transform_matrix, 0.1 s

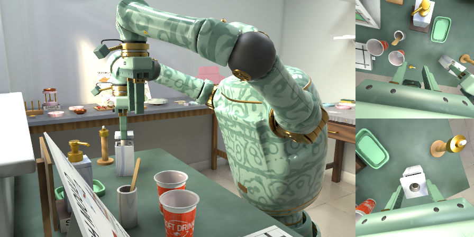R 573 -60 937, 1 -1 -100, -17 -99 1, 57. L 573 150 1052, 0 1 -100, 12 -99 -1, 40. Base. Camera 712 852 1171, -32 -92 -20, -94 33 0
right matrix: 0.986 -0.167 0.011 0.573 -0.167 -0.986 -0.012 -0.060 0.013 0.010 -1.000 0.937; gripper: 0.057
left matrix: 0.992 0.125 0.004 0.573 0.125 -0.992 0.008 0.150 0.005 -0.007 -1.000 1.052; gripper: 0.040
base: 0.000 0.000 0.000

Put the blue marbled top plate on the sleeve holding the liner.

right matrix: 0.986 -0.167 0.011 0.573 -0.167 -0.986 -0.012 -0.060 0.013 0.010 -1.000 0.932; gripper: 0.047
left matrix: 0.992 0.125 0.005 0.573 0.125 -0.992 0.008 0.150 0.006 -0.007 -1.000 1.052; gripper: 0.041
